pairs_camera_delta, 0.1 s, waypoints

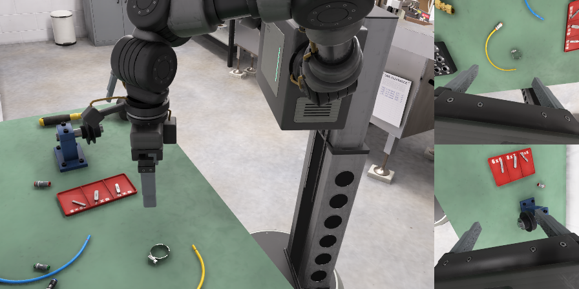R -242 -118 1067, -33 92 23, -81 -15 -57, 110. L -115 58 671, -4 85 52, -10 -52 85, 110. Camera 653, 4 -85 -52

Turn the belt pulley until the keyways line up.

R: position x=-25 y=+8 z=+12 rotation rx=-9.9 ry=+24.3 rz=+9.2 | L: position x=+0 y=+0 z=+0
